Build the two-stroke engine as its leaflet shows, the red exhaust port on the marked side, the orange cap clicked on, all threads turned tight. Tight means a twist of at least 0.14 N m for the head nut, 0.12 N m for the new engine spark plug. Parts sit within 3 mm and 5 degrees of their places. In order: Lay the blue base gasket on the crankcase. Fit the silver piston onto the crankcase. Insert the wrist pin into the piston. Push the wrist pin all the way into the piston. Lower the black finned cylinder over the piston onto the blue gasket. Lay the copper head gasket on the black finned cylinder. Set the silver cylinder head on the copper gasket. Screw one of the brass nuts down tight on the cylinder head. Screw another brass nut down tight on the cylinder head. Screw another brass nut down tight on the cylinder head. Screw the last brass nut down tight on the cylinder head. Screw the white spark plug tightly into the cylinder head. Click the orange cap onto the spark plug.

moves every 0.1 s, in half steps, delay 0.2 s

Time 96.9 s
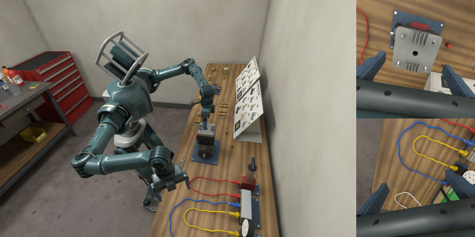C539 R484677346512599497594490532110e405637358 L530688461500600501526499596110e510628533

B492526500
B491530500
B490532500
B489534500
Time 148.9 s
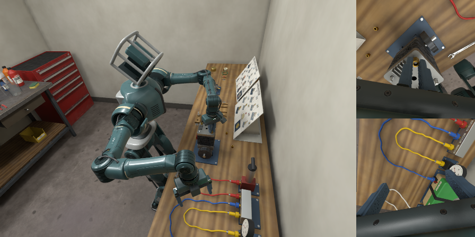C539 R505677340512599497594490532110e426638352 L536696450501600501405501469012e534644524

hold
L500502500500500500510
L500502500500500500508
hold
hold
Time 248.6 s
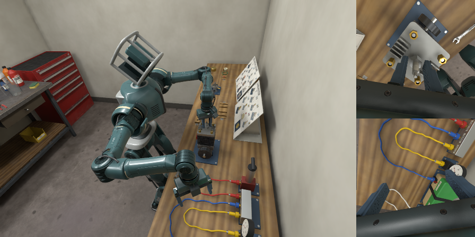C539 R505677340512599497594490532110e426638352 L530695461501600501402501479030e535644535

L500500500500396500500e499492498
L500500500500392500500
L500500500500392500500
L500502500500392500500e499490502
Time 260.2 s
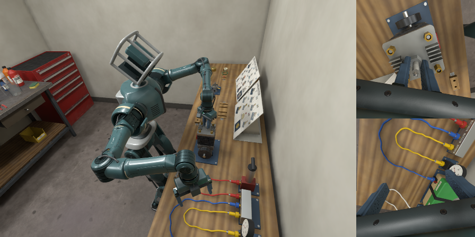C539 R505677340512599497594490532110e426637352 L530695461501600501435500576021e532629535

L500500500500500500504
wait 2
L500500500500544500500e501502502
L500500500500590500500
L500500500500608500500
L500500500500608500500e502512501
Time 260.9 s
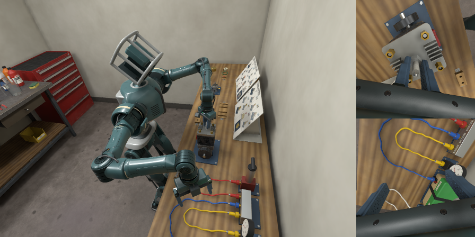C539 R505677340512599497594490532110e426637352 L530695461501600501454500589020e532629535

L500500500500606500500
L500500500500606500500
L501500502500608500500e503510503
L501500502502608499500
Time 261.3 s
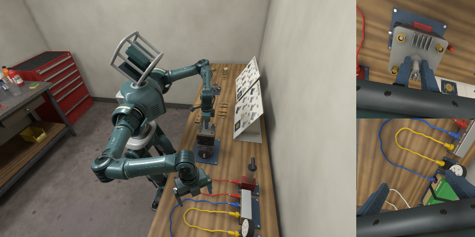C539 R505677340512599497594490532110e426638352 L530695461501600500541499591020e533633535

L501500502502608499500
L501500502502606499500
L501500502502606499500e501508498
L501500502502606501500
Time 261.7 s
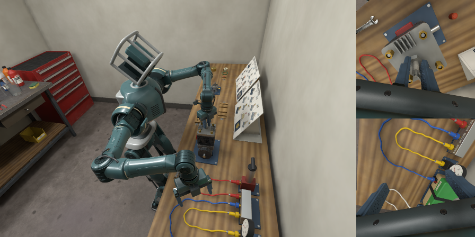C539 R505677340512599497594490532110e426637352 L530695461501600500594499533020e534636536

L501500502502606499500
L501500502500606500500e501504502
L501500502500608500500
L501500502502606499500
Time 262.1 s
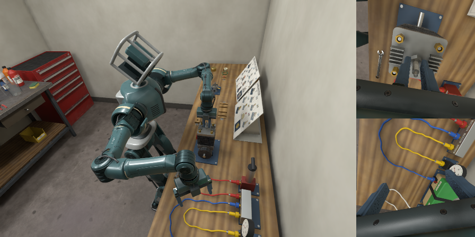C539 R505677340512599497594490532110e426637352 L530695461501600500594499465020e534638536

L501500502502606499500
L501500502502606499500e501502502
L501500502502606499500
L501500502502608499500
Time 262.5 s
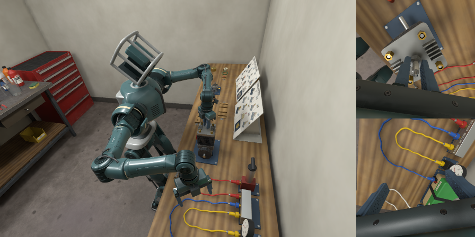C539 R505677340512599497594490532110e426637352 L530695461501600500540500408020e535640536

L501500502502608499500
L501500502500606500500e500502500
L502500501502606501500
L502498501502606499500
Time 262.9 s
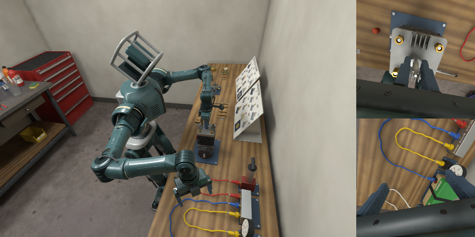C539 R505677340512599497594490532110e426637352 L530695461501600500452501412020e535641536

L501498502500608500500
L501498502500602500500e500500500
L501498502500562500500
hold
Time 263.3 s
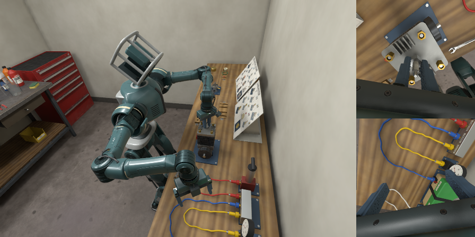C539 R505677340512599497594490532110e426638352 L530695461501600501407501463020e535643535

hold
hold
L501498502500500500510
hold
hold
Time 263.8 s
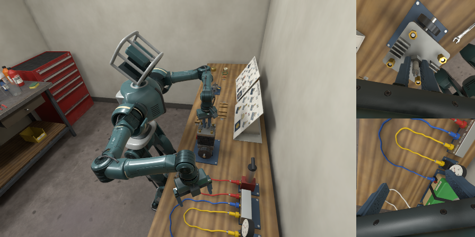C539 R505677340512599497594490532110e426637352 L530695461501600500402501481020e535643536

L499500498
L499496498
L499490498
L500488500500476500500
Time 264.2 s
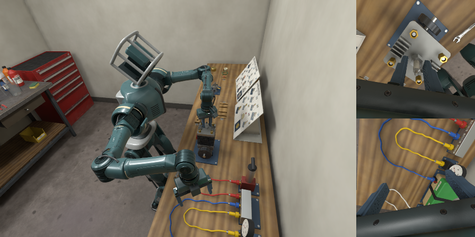C539 R505677340512599497594490532110e426637352 L530695461501600500402501481030e535642536

L500494500500432500500
L500498500500402500500
L500500500500394500500e499490496
L500500500500392500500
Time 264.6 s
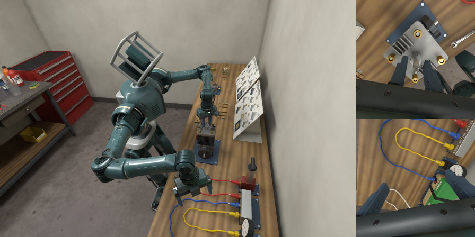C539 R505677340512599497594490532110e426637352 L530693461501600501413501450030e535641536

L500500500499392498500
L500500500500392500500e498488501
L500500500500394500500
L500500500500394500500
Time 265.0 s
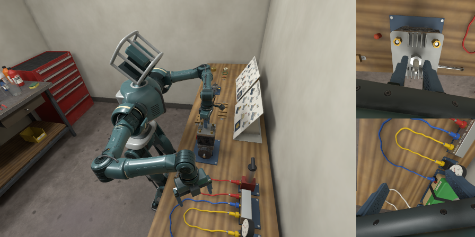C539 R505677340512599497594490532110e426637352 L530693461501600501466501406030e535640535

L500500500500392500500e499490502
L500500500500392500500
L500500500500394500500
L500500500499392498500e498488501
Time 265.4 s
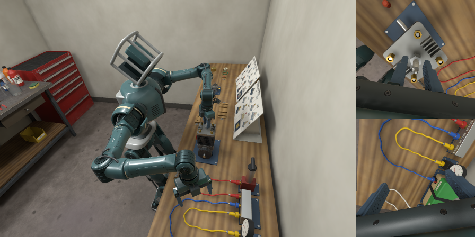C539 R505677340512599497594490532110e426637352 L530693461501600501545501411030e534638535

L500500500499392498500
L500500500500392500500
L500500500498394501500e498488499
L500500500498394501500
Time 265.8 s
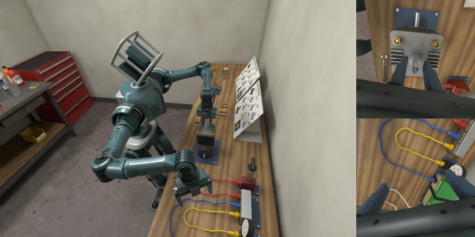C539 R505677340512599497594490532110e426637352 L530693461501600501595499470030e534635535

L500498500500394500500
L500500500500394500500e496482499
L500500500500394500500
L500500500500392500500
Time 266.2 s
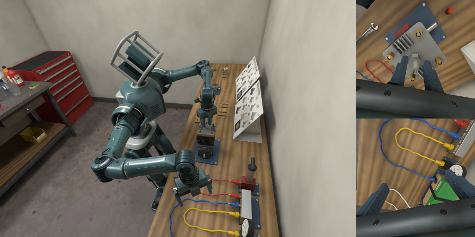C539 R505677340512599497594490532110e426637352 L530693461501600501588499548030e534633535

L500500500500394500500
L500500500499392498500e496482499
L500500500499390498500
L499500498498392501500
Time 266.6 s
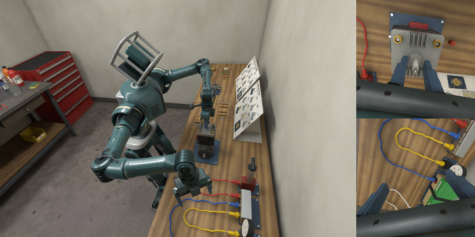C539 R505677340512599497594490532110e426637352 L530693461501600501517499599030e532629535

L500500500498394501500e493482498
L500504500500418500500
L498512501500460500500
L500514500
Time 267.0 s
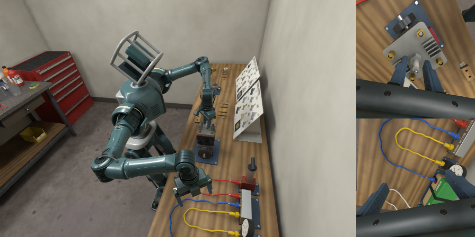C539 R505677340512599497594490532110e426637352 L530693461501600501448500586030e532626535

hold
hold
L500500500500500500495
hold
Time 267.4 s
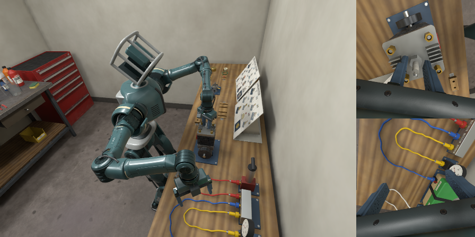C539 R505677340512599497594490532110e426638352 L530696461501600501434500575030e532626534

L500500500500500500495
hold
L500498500500500500495
hold
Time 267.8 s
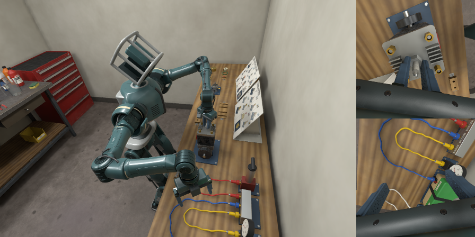C539 R505677340512599497594490532110e426638352 L530696461501600501434500575021e532626534

L500500500500500500495
L500500500500500500504
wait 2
L500500500500546500500
L500500500500590500500
L500500500500606500500e504512501
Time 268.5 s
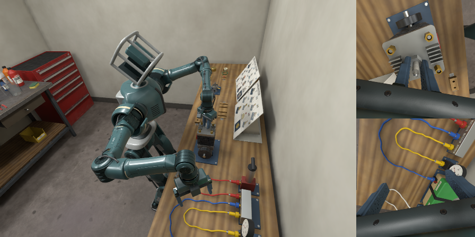C539 R505677340512599497594490532110e426638352 L530696461501600501444500583020e532627535

L500498500502606499500
L500498500502608499500
L500498500500608500500e503512503
L500498500501608502500
